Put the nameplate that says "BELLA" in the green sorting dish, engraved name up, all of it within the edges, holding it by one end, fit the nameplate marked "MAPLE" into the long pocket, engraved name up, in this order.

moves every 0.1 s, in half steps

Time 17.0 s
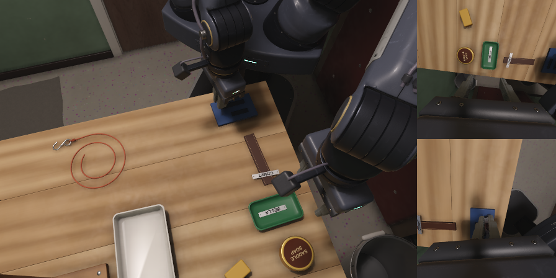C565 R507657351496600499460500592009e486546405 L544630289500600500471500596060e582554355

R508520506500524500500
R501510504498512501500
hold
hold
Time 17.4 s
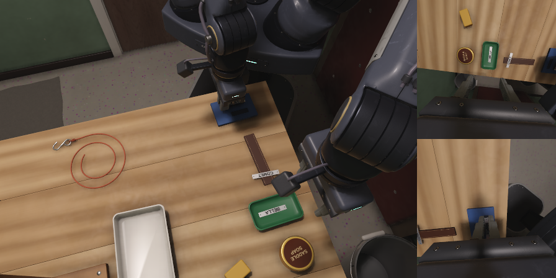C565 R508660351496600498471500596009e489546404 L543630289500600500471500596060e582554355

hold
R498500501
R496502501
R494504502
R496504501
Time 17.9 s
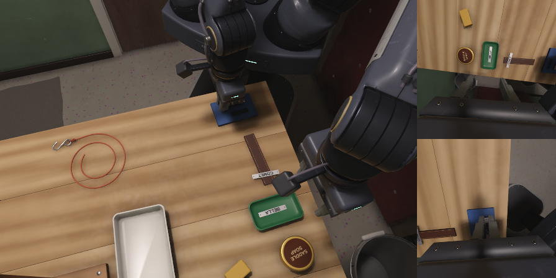C565 R507660351496600498471500596009e489547404 L543630289500600500471500596060e582554355

R499504502
R501504502
R499504502
R499504502
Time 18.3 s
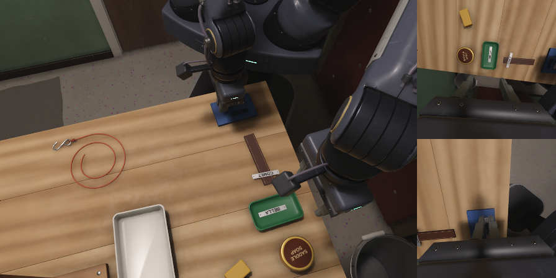C565 R507661351496600498471500596009e489547403 L543630289500600500471500596060e582554355

R499504502
hold
R499498502
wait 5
R502498501
R503498503
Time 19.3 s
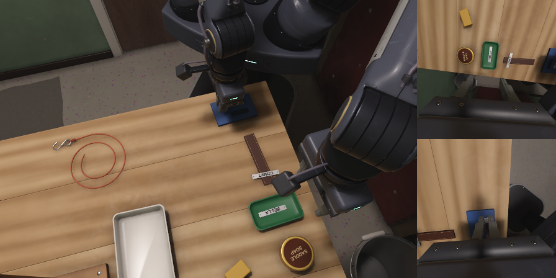C565 R507662351496600498471500596009e489547403 L543630289500600500471500596060e582554355

hold
hold
hold
R499500502500500500510
R501500502500500500507
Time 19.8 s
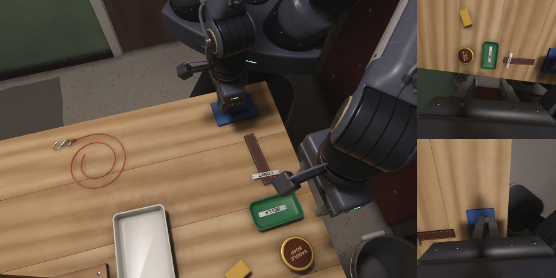C565 R508662351496600499471500596010e489547403 L543630289500600500471500596060e582554355

hold
hold
R499492502
R499480502
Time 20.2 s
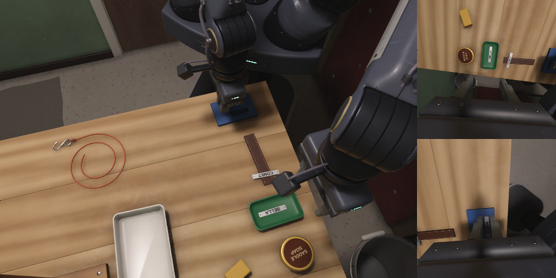C565 R508661351496600499471500596016e489547403 L543630289500600500471500596060e582554355

R496458501500500500529
R491434498
R485418498500502500540
R481414497500500500540
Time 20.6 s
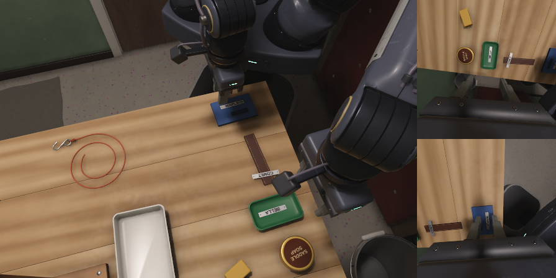C565 R506647351496600499472500596031e485543410 L543630289500600500471500596060e582554355

R481426497500500500536
R485446498
R491468498
R496486499
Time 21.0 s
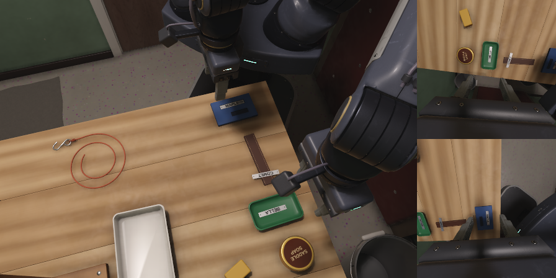C565 R503637350496600499472500596060e481541415 L543630289500600500471500596060e582554355

hold
R499500502
hold
hold
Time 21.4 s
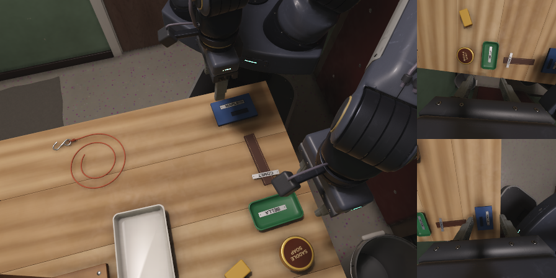C565 R503637350496600499472500596060e481541415 L543630289500600500471500596060e582554355

hold
hold
hold
hold
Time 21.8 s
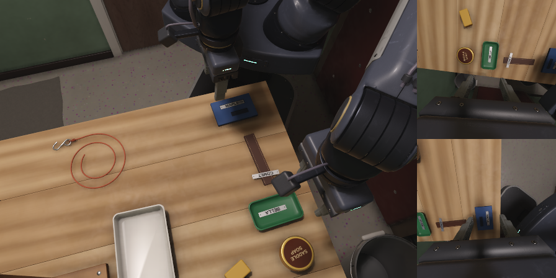C565 R503637350496600499472500596060e481541415 L543630289500600500471500596060e582554355

done
